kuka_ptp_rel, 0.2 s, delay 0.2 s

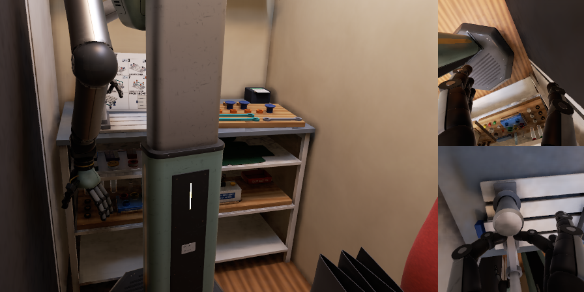R joints 80 -22 -128 37 -65 20 -102, 562 83 925, -2 -7 -100, -20 -98 7, 8, tips 0 -15 129, 23 81 144, 0 11 130, -23 77 145. L joints -49 1 0 96 0 -48 -131, 75 252 671, 0 2 -100, 66 75 1, 126, tips 0 76 145, 23 -74 147, 0 -74 147, -23 -74 147. Torso joints 906. Base. Camera -1014 407 1301, 81 -47 -35, -48 -87 6

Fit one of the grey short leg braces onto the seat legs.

R: GRIP(21.6)
R: SET_thumb({thumb_x 0.0, thumb_y -6.0, thumb_z -0.4})
R: SET_index({index_x 0.0, index_y 8.2, index_z -4.7})
R: SET_middle({middle_x 0.0, middle_y 7.3, middle_z -0.5})
R: SET_ring({ring_x 0.0, ring_y 8.6, ring_z -4.0})
